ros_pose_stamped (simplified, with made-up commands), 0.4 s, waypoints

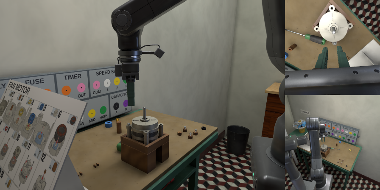R 528 86 216, 0 0 -100, -48 87 0, 21. Base. Camera 243 608 381, 41 -88 -24, -91 -42 -1
pose: {position: {x: 0.5279, y: 0.0858, z: 0.2163}, orientation: {x: -0.250, y: 0.968, z: -0.002, w: 0.000}}
gripper: {position: 0.0215}
base: {forward: 0.0000, left: 0.0000, turn_left: 0.000}

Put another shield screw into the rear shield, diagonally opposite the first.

pose: {position: {x: 0.4893, y: 0.0241, z: 0.2204}, orientation: {x: -0.250, y: 0.968, z: -0.001, w: -0.001}}
gripper: {position: 0.0258}
base: {forward: -0.0001, left: -0.0001, turn_left: 0.000}
